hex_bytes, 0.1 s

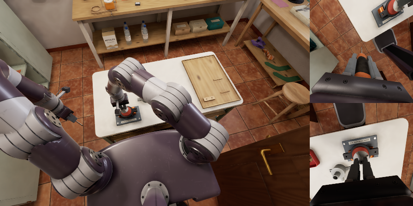R -196 808 389, 2 100 1, -97 2 -24, 14. L -415 659 258, 0 100 1, 89 0 -46, 30. Base. Head -13 63. Camera 970, 1 89 46, 100 -1 0

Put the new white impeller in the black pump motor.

7EF7EA8057F9802800FFF81E8057FE800800800FFF8057FC800800800
